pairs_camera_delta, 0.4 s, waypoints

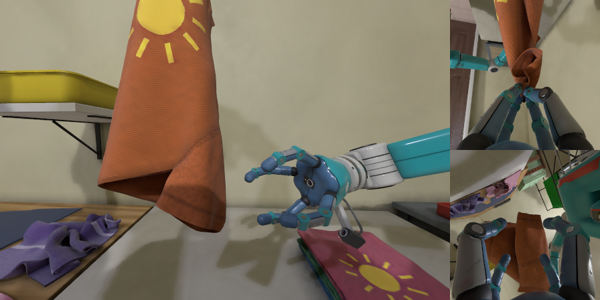R 59 62 235, -94 15 -30, -1 -91 -42, 76, tips 0 -45 123, 44 0 123, 0 45 123, -45 0 123. L -83 -343 209, 73 62 29, -62 43 66, 1, tips 0 4 122, 8 0 127, 0 -10 125, -6 0 127. Base. Head 3 6. Camera 300, 0 -99 -10

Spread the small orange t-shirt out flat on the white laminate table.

R: position x=+0 y=+0 z=-3 rotation rx=+0.1 ry=+0.0 rz=+0.0 grip=+1 thumb thumb_x=+0 thumb_y=-1 thumb_z=+0 index index_x=+0 index_y=+0 index_z=+0 middle middle_x=+0 middle_y=+1 middle_z=-1 ring ring_x=+0 ring_y=+0 ring_z=+0 | L: position x=+1 y=+0 z=-1 rotation rx=+0.0 ry=+3.7 rz=+0.4 grip=-1 thumb thumb_x=+0 thumb_y=-25 thumb_z=-20 index index_x=-44 index_y=+0 index_z=-42 middle middle_x=+0 middle_y=+41 middle_z=-39 ring ring_x=+45 ring_y=+0 ring_z=-43 | base forward=+0 left=+0 turn_left=+0.0 | head pan=+0.0 tilt=+0.1
